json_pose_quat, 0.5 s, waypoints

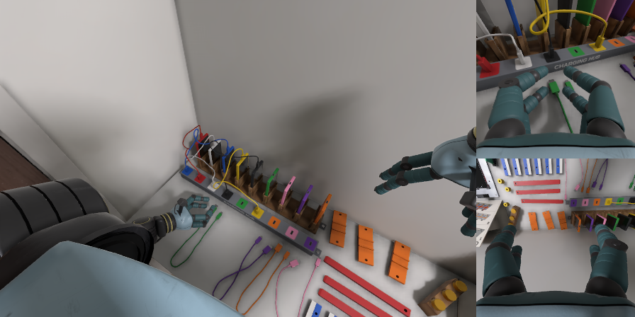R 453 -110 427, 0 0 -100, 0 100 0, 112, tips 19 -66 131, 19 66 131, -19 66 131, -19 -66 131. L 353 341 52, 87 -29 -39, -32 -95 1, 22, tips 19 19 131, 19 -19 131, -19 -19 131, -19 19 131. Base. Camera 114 44 772, 52 36 -78, 57 -82 0
{"right": {"position": [0.453, -0.110, 0.427], "rotation": [0.001, 0.000, -1.000, 0.001], "gripper": 0.112, "thumb": [0.019, -0.066, 0.131], "index": [0.019, 0.066, 0.131], "middle": [-0.019, 0.066, 0.131], "ring": [-0.019, -0.066, 0.131]}, "left": {"position": [0.353, 0.341, 0.052], "rotation": [0.091, 0.823, -0.132, 0.545], "gripper": 0.022, "thumb": [0.019, 0.019, 0.131], "index": [0.019, -0.019, 0.131], "middle": [-0.019, -0.019, 0.131], "ring": [-0.019, 0.019, 0.131]}, "base": [0.000, 0.000, 0.000]}

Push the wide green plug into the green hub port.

{"right": {"rotation": [0.000, 0.000, -1.000, 0.001]}, "left": {"position": [0.355, 0.339, 0.045], "rotation": [0.067, 0.819, -0.099, 0.561]}}
